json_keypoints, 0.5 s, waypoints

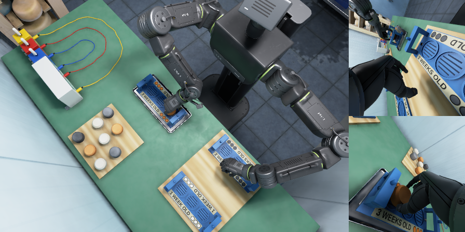R 431 -42 85, -2 -21 -98, 99 -12 0, 31, tips 13 10 104, 13 70 105, 5 38 54, -8 35 49, -18 34 44. L 428 335 85, 41 1 -91, -2 100 0, 30, tips 13 -10 104, 13 -68 105, 6 -36 62, -9 -34 56, -18 -33 50. Base. Camera 639 209 1123, -18 -20 -96, -76 65 1
{"right": {"points": [433.1, -17.6, 202.0, 405.0, -39.5, 84.6, 456.2, -45.4, 84.8], "thumb": [12.5, 9.8, 104.3], "index": [12.5, 70.2, 105.2], "middle": [5.5, 37.5, 54.1], "ring": [-8.1, 35.1, 48.6], "little": [-18.3, 34.2, 43.9]}, "left": {"points": [379.0, 333.7, 194.1, 427.8, 359.8, 84.8, 428.7, 310.2, 84.6], "thumb": [12.6, -9.9, 104.4], "index": [12.5, -68.1, 105.5], "middle": [5.6, -36.4, 62.3], "ring": [-8.7, -34.2, 55.5], "little": [-18.2, -33.0, 50.3]}, "base": [0.0, 0.0, 0.000]}

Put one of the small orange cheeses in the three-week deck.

{"right": {"points": [432.0, -18.1, 175.5, 411.3, -40.8, 58.1, 447.2, -44.9, 58.2], "thumb": [12.5, 15.8, 104.6], "index": [12.7, 64.3, 105.7], "middle": [5.5, 37.0, 54.8], "ring": [-8.2, 35.2, 48.5], "little": [-17.8, 34.3, 44.7]}, "left": {"points": [378.9, 333.4, 194.3, 427.7, 359.9, 84.9, 428.6, 309.7, 84.7], "thumb": [12.7, -10.0, 104.4], "index": [12.6, -68.8, 105.5], "middle": [5.6, -36.4, 62.4], "little": [-17.8, -32.6, 49.9]}, "base": [-0.2, -0.2, 0.000]}
